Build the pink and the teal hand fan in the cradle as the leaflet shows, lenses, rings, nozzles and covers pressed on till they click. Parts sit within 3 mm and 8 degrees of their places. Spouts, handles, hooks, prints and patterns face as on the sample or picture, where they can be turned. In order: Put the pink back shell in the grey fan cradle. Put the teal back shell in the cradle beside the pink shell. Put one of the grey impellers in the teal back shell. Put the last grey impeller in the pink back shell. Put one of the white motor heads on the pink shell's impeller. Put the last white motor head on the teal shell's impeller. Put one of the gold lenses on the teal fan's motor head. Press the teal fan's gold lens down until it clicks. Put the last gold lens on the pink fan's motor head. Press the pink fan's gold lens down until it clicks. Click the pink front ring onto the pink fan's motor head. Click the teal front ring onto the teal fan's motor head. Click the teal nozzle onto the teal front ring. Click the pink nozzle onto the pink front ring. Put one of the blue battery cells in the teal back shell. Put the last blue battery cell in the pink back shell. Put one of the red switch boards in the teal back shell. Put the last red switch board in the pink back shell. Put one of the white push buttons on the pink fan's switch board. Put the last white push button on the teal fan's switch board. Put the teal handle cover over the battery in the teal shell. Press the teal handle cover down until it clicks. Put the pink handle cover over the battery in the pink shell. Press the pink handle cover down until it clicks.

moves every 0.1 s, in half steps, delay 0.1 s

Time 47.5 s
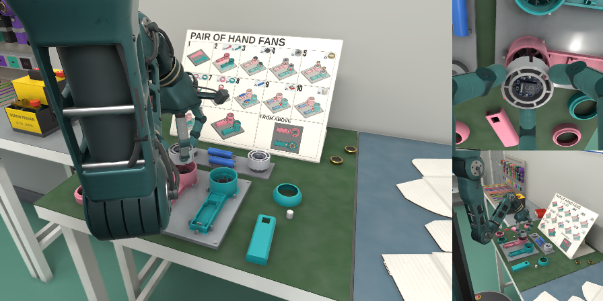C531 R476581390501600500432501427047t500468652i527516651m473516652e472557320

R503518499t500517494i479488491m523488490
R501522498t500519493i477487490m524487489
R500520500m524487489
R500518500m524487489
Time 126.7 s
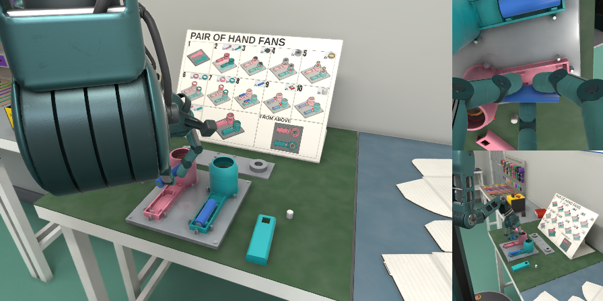C531 R475584370501600500411501454018t500485650i513507650m481511653e479522298

R484520496499486502500
R494508498499496502500
hold
hold
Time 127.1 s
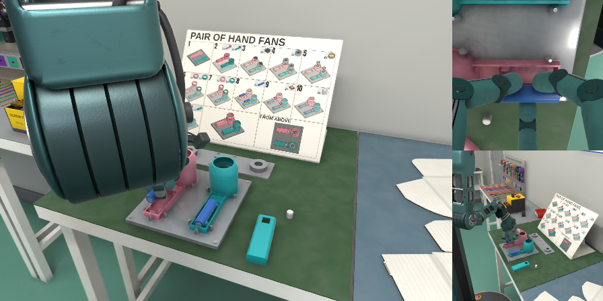C531 R469590368501600500422500437018t500485650i513507650m481511653e481522297

R504508500
R505516498500502500500
R505518498
R502514501
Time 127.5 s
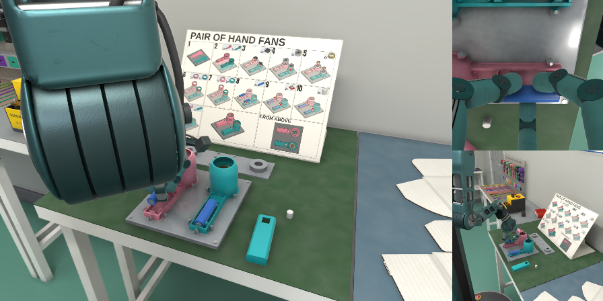C531 R470592368500600500422500437018t500485650i513507650m481511653e481522296

R500512500
R500510500
R500506500
hold
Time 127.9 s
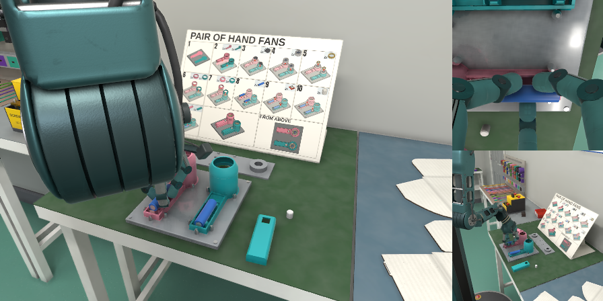C531 R470595367500600500422500438018t500485650i513507650m481511653e480522297

R500502500
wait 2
R500500500
R500498500t500503499i493496496m514492493
Rt500497501i501501500m506497497
R500498500t500493502i507504502m500500499
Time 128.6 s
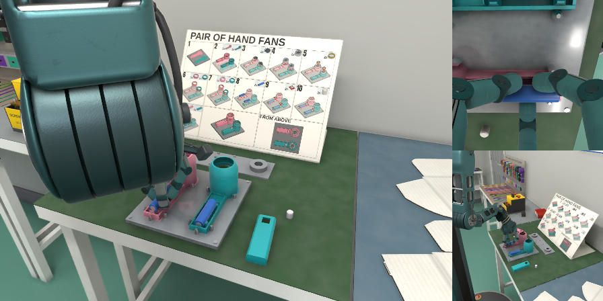C531 R470595367500600500422500438018t500485650i513507650m481511653e480522297

Rt500492502i507504502m499501499
Rt500493502i507504502
hold
R500492500t500499501i501501501
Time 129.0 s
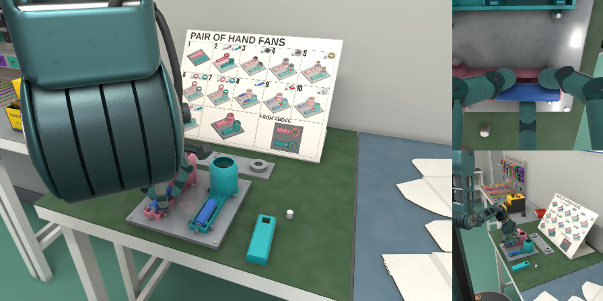C531 R470595367500600500422500438030t500477652i519511652m480512653e480522297

R499484502t500501500
R487480505
R469478511i499500499
R471488512
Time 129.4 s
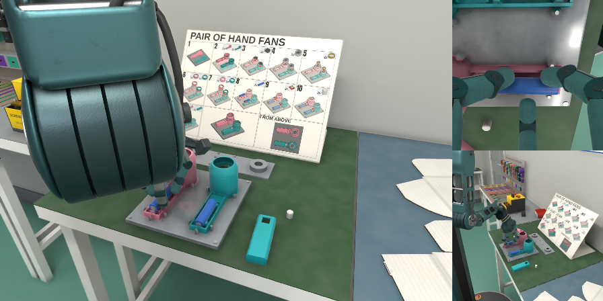C531 R470593368500600500422500438031t500476653i521512653m480512652e481522297

R486504507
R499516502
R500518500
R501522498i500500501
